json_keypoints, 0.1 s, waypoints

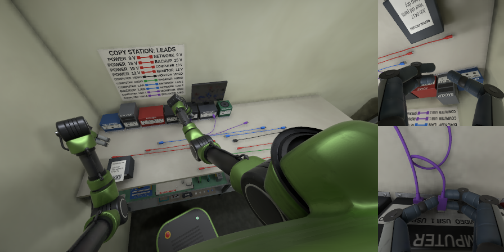R 705 -271 880, 7 0 -100, 8 100 1, 9, tips 0 -12 128, 12 14 131, -12 14 131. L 609 232 1047, 23 -19 -96, 63 78 0, 20, tips 0 19 129, 12 -18 130, -12 -18 130. Base. Head -24 50. Camera 103 -31 1601, 58 -26 -77, -41 -91 0
{"right": {"points": [697.1, -271.5, 999.6, 703.8, -285.3, 879.7, 706.1, -256.6, 880.0], "thumb": [0.0, -12.0, 127.7], "index": [11.5, 14.0, 130.5], "middle": [-11.5, 14.0, 130.8]}, "left": {"points": [581.2, 254.4, 1161.5, 621.3, 247.4, 1046.9, 596.2, 216.4, 1046.9], "thumb": [0.0, 19.2, 129.3], "index": [11.5, -17.9, 130.5], "middle": [-11.5, -17.7, 130.4]}, "base": [0.0, 0.0, 0.000], "head": [-0.420, 0.874]}

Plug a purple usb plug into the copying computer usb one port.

{"right": {"points": [704.1, -274.0, 999.6, 712.6, -282.7, 879.8, 713.7, -262.7, 880.1], "thumb": [0.0, -0.5, 120.2], "index": [11.5, 3.5, 125.0], "middle": [-11.5, 2.0, 124.8]}, "left": {"points": [581.6, 254.5, 1161.3, 621.8, 247.6, 1046.7, 596.3, 216.2, 1046.8], "index": [11.5, -18.5, 130.7], "middle": [-11.5, -17.4, 130.6]}, "base": [0.1, 0.0, 0.001]}
